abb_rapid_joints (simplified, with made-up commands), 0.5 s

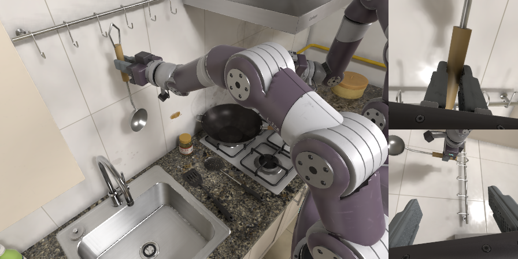R joints 39 10 32 128 -77 -98 77, 419 -199 565, 76 62 17, -35 18 92, 94. L joints -17 29 30 65 -146 37 151, 741 63 599, 100 5 -4, -5 100 1, 20. Torso joints 986. Camera 137 466 946, 48 -57 -67, -79 -62 -4
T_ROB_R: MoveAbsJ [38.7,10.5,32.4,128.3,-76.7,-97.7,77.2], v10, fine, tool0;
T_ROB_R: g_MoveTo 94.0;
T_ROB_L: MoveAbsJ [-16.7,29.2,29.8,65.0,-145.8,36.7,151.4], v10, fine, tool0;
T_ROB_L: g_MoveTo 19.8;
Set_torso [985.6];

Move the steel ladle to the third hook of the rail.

T_ROB_R: MoveAbsJ [38.7,10.3,32.4,128.4,-76.7,-97.7,77.2], v10, fine, tool0;
T_ROB_L: MoveAbsJ [-15.7,29.1,29.8,65.2,-145.8,36.6,151.4], v30, fine, tool0;
T_ROB_L: g_MoveTo 0.0;
